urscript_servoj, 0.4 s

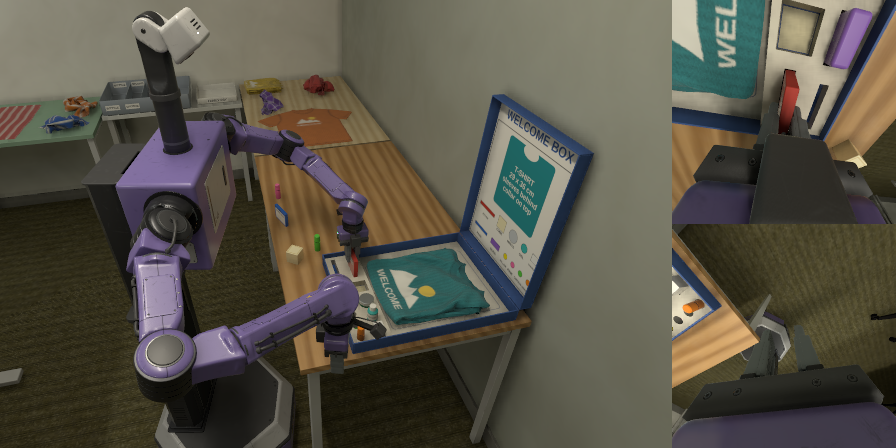R joints 54 76 115 117 46 103 13, 430 -335 202, 0 0 -100, -10 -99 0, 30. L joints 55 43 100 96 35 93 129, 479 179 72, 0 0 -100, -97 -24 0, 18. Torso joints 816. Base. Camera 428 -966 1056, 0 80 -59, 100 0 0
servoj([0.9441, 1.3347, 2.0132, 2.0421, 0.8073, 1.7894, 0.2302]) # right
rq_move(174) # right
servoj([0.9568, 0.7508, 1.7468, 1.6668, 0.6131, 1.6314, 2.2494]) # left
rq_move(206) # left
set_torso([0.816])
set_base([0.000, 0.000, 0.0000])

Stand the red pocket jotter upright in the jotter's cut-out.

servoj([0.9327, 0.7329, 1.7414, 1.6305, 0.6078, 1.5952, 2.2544]) # left
rq_move(214) # left
set_base([0.000, 0.000, -0.0003])
